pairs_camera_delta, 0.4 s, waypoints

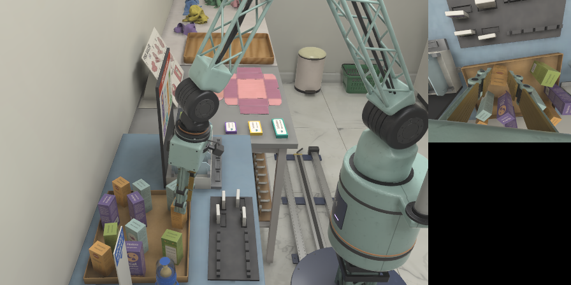R -88 165 1201, -14 80 59, -26 55 -80, 44. Camera 914, 0 -83 -56

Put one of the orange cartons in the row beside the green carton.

position x=+13 y=-58 z=-23 rotation rx=+0.0 ry=-0.5 rz=-0.2 grip=-3
